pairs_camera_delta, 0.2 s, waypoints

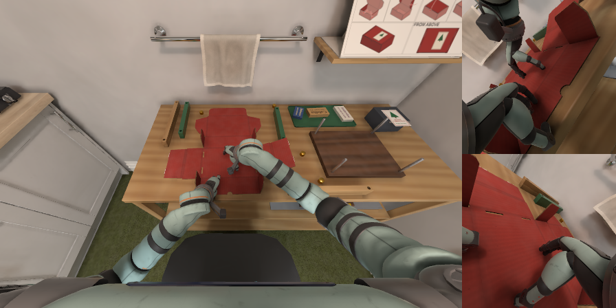R 0 30 680, -1 56 83, -53 -71 47, 81, tips 13 -9 102, 18 89 104, 4 90 105. L -60 145 614, 2 50 86, -23 84 -49, 26, tips 13 -13 90, 13 -66 92, 5 -37 62. Base. Head 0 50. Camera 584, 0 -58 -81

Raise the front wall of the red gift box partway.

R: position x=+1 y=+7 z=+8 rotation rx=-0.6 ry=+0.4 rz=+0.2 grip=-8 thumb thumb_x=+2 thumb_y=+4 thumb_z=+0 index index_x=+0 index_y=-1 index_z=+1 middle middle_x=+0 middle_y=-9 middle_z=+3 | L: position x=+0 y=-5 z=+6 rotation rx=+0.9 ry=+0.0 rz=+0.1 grip=+1 thumb thumb_x=+0 thumb_y=+0 thumb_z=+0 index index_x=+0 index_y=+0 index_z=+0 middle middle_x=+0 middle_y=+0 middle_z=+0 | base forward=+0 left=+1 turn_left=+0.0 | head pan=+0.5 tilt=-0.4
